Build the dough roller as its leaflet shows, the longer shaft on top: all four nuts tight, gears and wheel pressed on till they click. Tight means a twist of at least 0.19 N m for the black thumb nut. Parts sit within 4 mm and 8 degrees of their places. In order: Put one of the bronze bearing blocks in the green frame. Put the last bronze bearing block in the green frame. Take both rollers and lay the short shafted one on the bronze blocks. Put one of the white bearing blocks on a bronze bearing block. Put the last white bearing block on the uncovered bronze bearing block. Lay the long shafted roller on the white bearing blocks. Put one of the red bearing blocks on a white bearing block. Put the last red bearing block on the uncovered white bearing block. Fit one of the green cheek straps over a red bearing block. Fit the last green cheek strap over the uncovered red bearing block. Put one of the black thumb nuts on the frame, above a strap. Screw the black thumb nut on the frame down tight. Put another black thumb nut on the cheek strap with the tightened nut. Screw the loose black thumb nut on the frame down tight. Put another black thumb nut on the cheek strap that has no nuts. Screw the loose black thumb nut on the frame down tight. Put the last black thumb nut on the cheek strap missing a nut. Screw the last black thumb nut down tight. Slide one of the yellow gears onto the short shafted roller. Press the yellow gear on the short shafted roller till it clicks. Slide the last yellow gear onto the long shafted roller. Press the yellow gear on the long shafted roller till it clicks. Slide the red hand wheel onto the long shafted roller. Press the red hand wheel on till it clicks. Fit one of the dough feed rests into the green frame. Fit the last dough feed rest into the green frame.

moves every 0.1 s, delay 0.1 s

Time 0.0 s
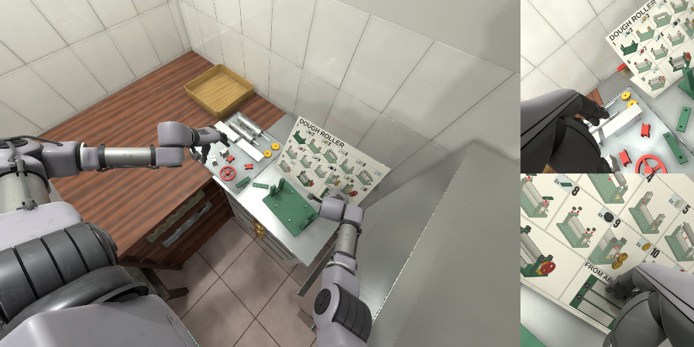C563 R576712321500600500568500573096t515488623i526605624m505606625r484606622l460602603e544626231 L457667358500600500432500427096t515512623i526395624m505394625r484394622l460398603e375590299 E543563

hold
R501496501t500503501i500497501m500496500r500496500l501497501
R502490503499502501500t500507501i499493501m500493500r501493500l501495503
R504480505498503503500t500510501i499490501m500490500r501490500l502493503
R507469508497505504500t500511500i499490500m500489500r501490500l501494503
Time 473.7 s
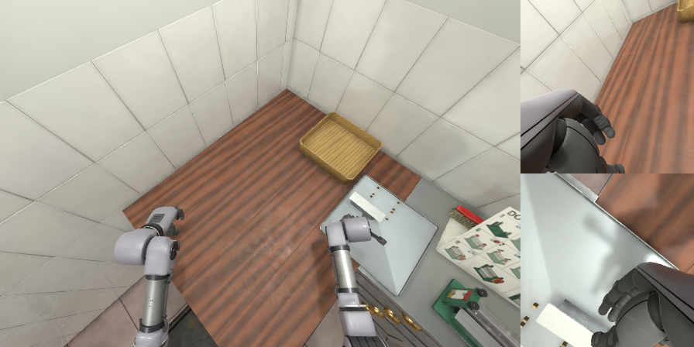C563 R605710306566541563471591471021t515529625i522565625m505565625r489540566l473538560e563656209 L428683295500600500500500400033t515477624i523429626m505429626r489460566l473463559e436655193 E500563

R500510500
hold
hold
hold
hold
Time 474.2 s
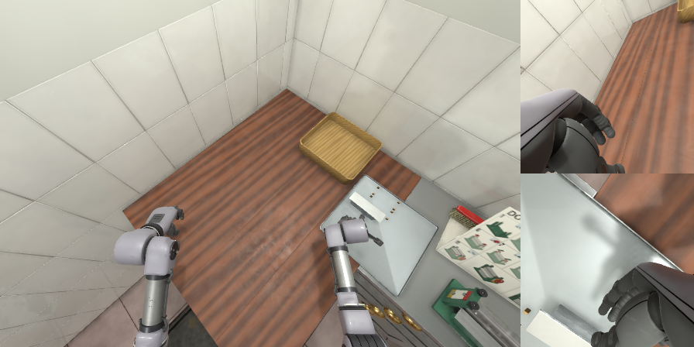C563 R605714306565541564471591471021t515529625i522565625m505565625r489540566l473538560e563656210 L428683295500600500500500400033t515477624i523429626m505429626r489460566l473463559e436655193 E500563

hold
R501500499
hold
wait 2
R506503506
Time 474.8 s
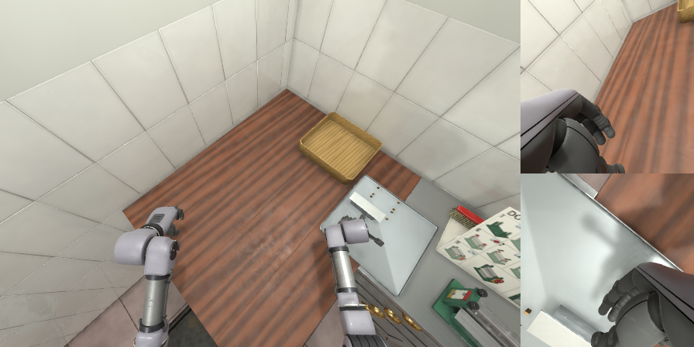C563 R606714306565541564471591471021t515529625i522565625m505565625r489540566l473538560e563656210 L428683295500600500500500400033t515477624i523429626m505429626r489460566l473463559e436655193 E500563

R513507512
R520511520501500499500
R523514523
R521513522
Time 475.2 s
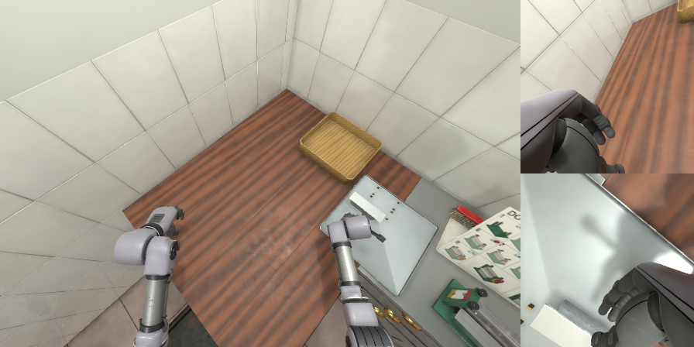C563 R611717311565540564471591472021t515529625i522565625m505565625r489540566l473538560e566656215 L428683295500600500500500400033t515477624i523429626m505429626r489460566l473463559e436655193 E500563

R516510517
R510507510
R506503505
hold
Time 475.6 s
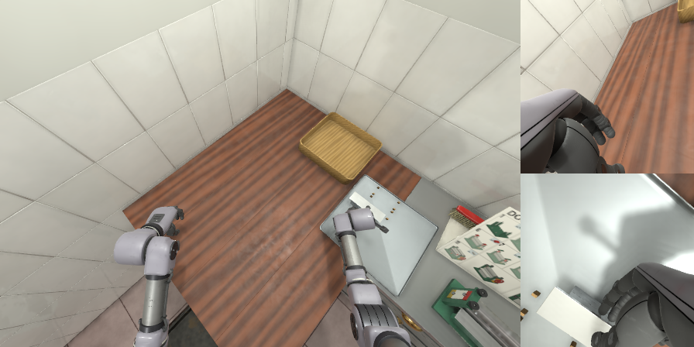C563 R618722319565540564472592472021t515529625i522565625m505565625r489540566l473538560e570653226 L428683295500600500500500400033t515477624i523429626m505429626r489460566l473463559e436655193 E500563

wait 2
Rt500505499i500497500m500497500
Rt500506499i500496500m500496500
Rt500506500i500496500m500496500
Ri500496500m500496500
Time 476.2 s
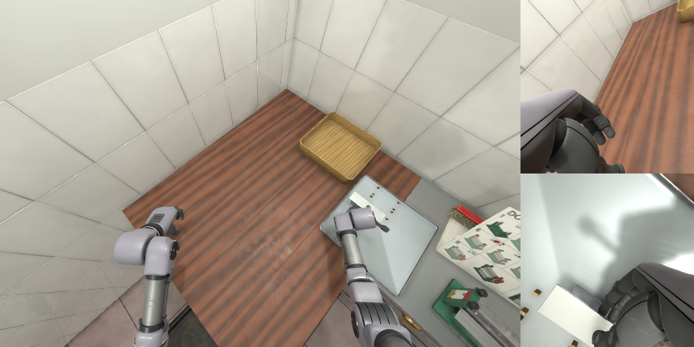C563 R619722319565540564471592472016t515532624i522563625m505563625r489540566l473538560e571653226 L428683295500600500500500400033t515477624i523429626m505429626r489460566l473463559e436655193 E500563

Rt500503500i500496500m500496500
Rt500504500i500496500m500496500
Rt500505500i500495500m500495500
R500500501i500495500m500495500
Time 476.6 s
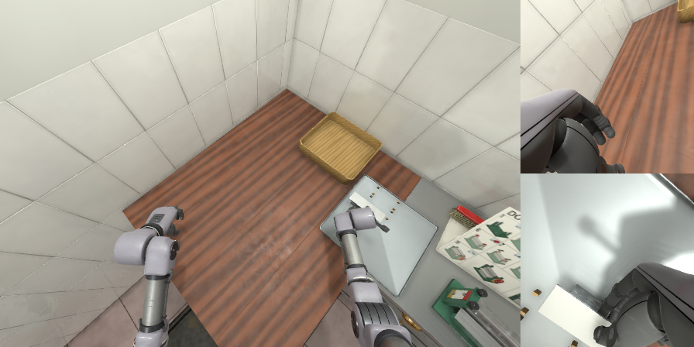C563 R619722319565540564471592472007t515536624i521558625m505559625r489540566l473538560e571653226 L428683295500600500500500400033t515477624i523429626m505429626r489460566l473463559e436655193 E500563

R500500501t500505500i500501500m500501500
Rt501509497i500495498m500496498
Rt503529486i499485493m500486492r500500497l500500498
Rt507542472i498475487m500476485
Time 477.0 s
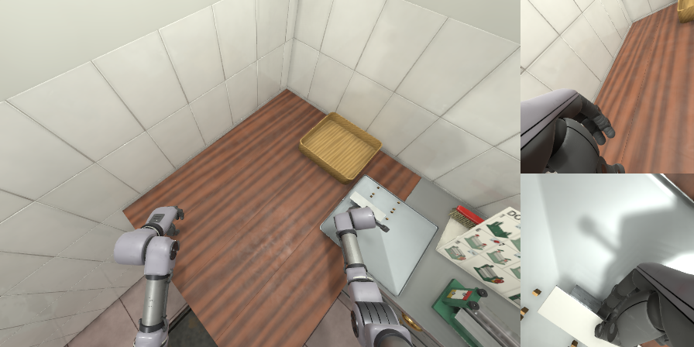C563 R619722319565540564471592472002t515540625i521557626m505558626r489540566l473538560e570653227 L428683295500600500500500400033t515477624i523429626m505429626r489460566l473463559e436655193 E500563

Rt508544468i498473486m500475484r500500497l500500497
Ri498472486m500474484r500500497
Ri498472485r500500497l500500498
Rt509542470l500500498
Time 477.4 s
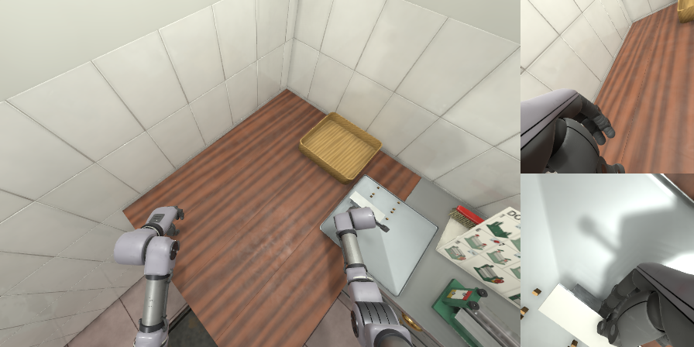C563 R619722319565540564472592472000t515544623i521556625m505556625r489540562l473538557e570653227 L428683295500600500500500400033t515477624i523429626m505429626r489460566l473463559e436655193 E500563

R500498499500501500500r500500497l500500498
R501495499500502500500
R504490497500506500500r500501497l500501498
R509485494500512500500
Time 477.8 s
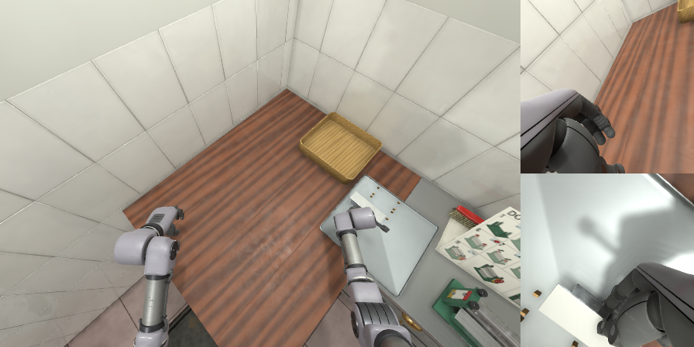C563 R619721319566540563471591472000t515543623i521556625m505556625r489540559l473538554e571653226 L428683295500600500500500400033t515477624i523429626m505429626r489460566l473463559e436655193 E500563

R513483488500520499500
R518484484500528499500r500501499l500501498
R521486482501532500500
R523486481501534499500
